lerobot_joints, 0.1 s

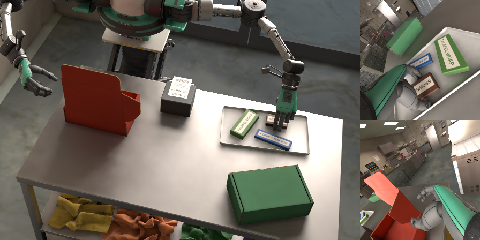R joints 91 68 -81 100 135 -33 23, 574 -137 168, -11 90 -42, 99 12 0, 53, tips 15 13 124, 24 81 126, 6 81 125, -9 40 66, -21 40 60. L joints 103 110 -97 77 112 -55 -39, 350 699 19, 0 1 -100, -100 -4 0, 67, tips 15 -6 125, 24 -88 125, 7 -88 125, -10 -40 66, -22 -39 59. Torso joints 201. Base. Camera 1795 602 1474, -67 -14 -73, -25 97 5
{"right_j1.pos": 91.4, "right_j2.pos": 67.5, "right_j3.pos": -80.7, "right_j4.pos": 100.0, "right_j5.pos": 134.8, "right_j6.pos": -32.6, "right_j7.pos": 22.5, "right_grip.pos": 55, "right_thumb_x.pos": 15.2, "right_thumb_y.pos": 13.0, "right_thumb_z.pos": 124.2, "right_index_x.pos": 23.5, "right_index_y.pos": 80.5, "right_index_z.pos": 125.7, "right_middle_x.pos": 6.2, "right_middle_y.pos": 80.6, "right_middle_z.pos": 125.0, "right_ring_x.pos": -9.5, "right_ring_y.pos": 40.2, "right_ring_z.pos": 66.3, "right_little_x.pos": -20.9, "right_little_y.pos": 39.6, "right_little_z.pos": 59.6, "left_j1.pos": 102.7, "left_j2.pos": 110.3, "left_j3.pos": -96.6, "left_j4.pos": 77.2, "left_j5.pos": 111.7, "left_j6.pos": -54.7, "left_j7.pos": -38.7, "left_grip.pos": 70, "left_thumb_x.pos": 15.4, "left_thumb_y.pos": -6.3, "left_thumb_z.pos": 124.7, "left_index_x.pos": 23.6, "left_index_y.pos": -87.9, "left_index_z.pos": 125.1, "left_middle_x.pos": 6.6, "left_middle_y.pos": -88.3, "left_middle_z.pos": 125.2, "left_ring_x.pos": -9.6, "left_ring_y.pos": -40.4, "left_ring_z.pos": 65.7, "left_little_x.pos": -21.5, "left_little_y.pos": -39.4, "left_little_z.pos": 59.1, "t1.pos": 201.4, "forward.pos": 0.0, "left.pos": 0.0, "turn_left.pos": 0.0}

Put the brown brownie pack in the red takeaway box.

{"right_j1.pos": 91.4, "right_j2.pos": 67.6, "right_j3.pos": -80.7, "right_j4.pos": 100.0, "right_j5.pos": 134.7, "right_j6.pos": -32.6, "right_j7.pos": 22.7, "right_grip.pos": 54, "right_thumb_x.pos": 15.1, "right_thumb_y.pos": 13.3, "right_thumb_z.pos": 124.2, "right_index_x.pos": 23.7, "right_index_y.pos": 80.8, "right_index_z.pos": 125.6, "right_middle_x.pos": 6.4, "right_middle_y.pos": 81.4, "right_middle_z.pos": 124.5, "right_ring_x.pos": -9.5, "right_ring_y.pos": 40.2, "right_ring_z.pos": 66.3, "right_little_x.pos": -20.6, "right_little_y.pos": 39.6, "right_little_z.pos": 59.7, "left_j1.pos": 102.6, "left_j2.pos": 110.3, "left_j3.pos": -96.4, "left_j4.pos": 77.4, "left_j5.pos": 111.5, "left_j6.pos": -55.0, "left_j7.pos": -38.4, "left_grip.pos": 61, "left_thumb_x.pos": 15.2, "left_thumb_y.pos": -9.3, "left_thumb_z.pos": 124.7, "left_index_x.pos": 23.6, "left_index_y.pos": -82.5, "left_index_z.pos": 125.1, "left_middle_x.pos": 6.4, "left_middle_y.pos": -83.4, "left_middle_z.pos": 125.2, "left_ring_x.pos": -9.7, "left_ring_y.pos": -40.4, "left_ring_z.pos": 65.8, "left_little_x.pos": -21.3, "left_little_y.pos": -39.4, "left_little_z.pos": 59.2, "t1.pos": 201.5, "forward.pos": 0.0, "left.pos": -0.1, "turn_left.pos": 0.0}
